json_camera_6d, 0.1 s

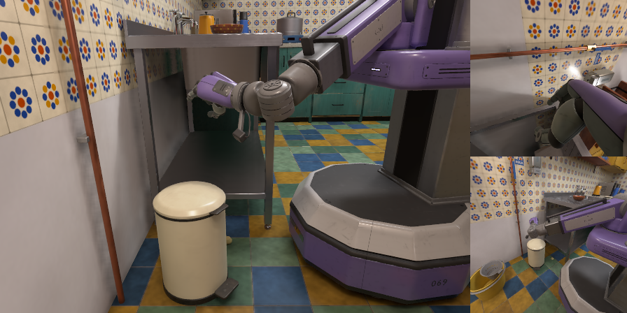R -87 -129 752, -37 17 91, -80 -57 -22, 28, tips 15 15 122, 15 80 123, 7 36 87, -9 32 79, -18 32 70. Camera 714, -2 -94 -34
{"arm": {"position": [-0.087, -0.129, 0.752], "rotation": [-0.481, 0.807, -0.342, -0.795, -0.566, -0.217], "gripper": 0.028, "thumb": [0.015, 0.015, 0.122], "index": [0.015, 0.080, 0.123], "middle": [0.007, 0.036, 0.087], "ring": [-0.009, 0.032, 0.079], "little": [-0.018, 0.032, 0.070]}}

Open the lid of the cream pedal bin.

{"arm": {"position": [-0.060, -0.084, 0.735], "rotation": [-0.546, 0.792, -0.273, -0.746, -0.608, -0.271], "gripper": 0.028, "thumb": [0.016, 0.015, 0.122], "index": [0.015, 0.080, 0.123], "middle": [0.007, 0.036, 0.087], "ring": [-0.009, 0.032, 0.077], "little": [-0.018, 0.033, 0.071]}}
